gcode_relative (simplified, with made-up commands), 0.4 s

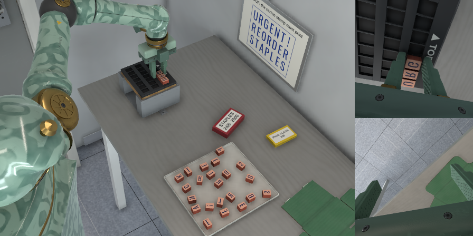R 467 -227 262, 0 0 -100, 0 100 0, 110. L 286 679 107, 1 0 -100, 84 54 1, 27. Base. Camera 365 -373 1066, -1 66 -75, 100 2 0

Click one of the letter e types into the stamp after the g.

T2 G91 G1 X8.0 Y-15.6 Z25.2 A0.0 B0.0 C-0.5 S26.9
